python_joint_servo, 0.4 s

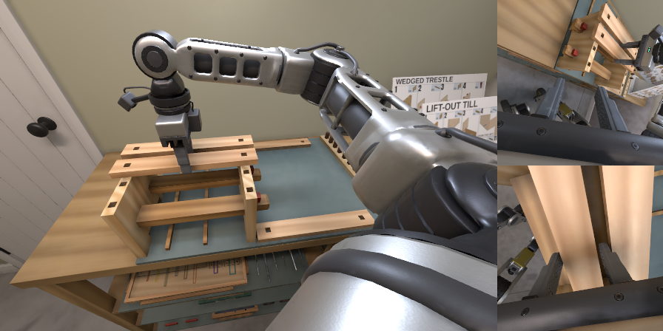R joints 97 42 -85 100 97 -98 2, 446 -171 198, 0 0 -100, 84 -54 0, 53. L joints 97 61 -70 103 -57 77 -149, 437 162 326, 13 -68 -72, -33 -72 62, 44. Torso joints 458. Base. Camera 104 -56 460, 57 -51 -64, -66 -75 0
right.servo_j([1.699, 0.728, -1.492, 1.752, 1.692, -1.715, 0.037])
right.gripper.move(0.053)
left.servo_j([1.684, 1.061, -1.222, 1.796, -0.992, 1.345, -2.602])
left.gripper.move(0.044)
torso.move(0.458)
base.move(0.000, 0.000, 0.000)

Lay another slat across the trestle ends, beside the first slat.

right.servo_j([1.742, 0.722, -1.514, 1.844, 1.568, -1.724, 0.113])
left.servo_j([1.684, 1.060, -1.223, 1.794, -0.993, 1.345, -2.602])
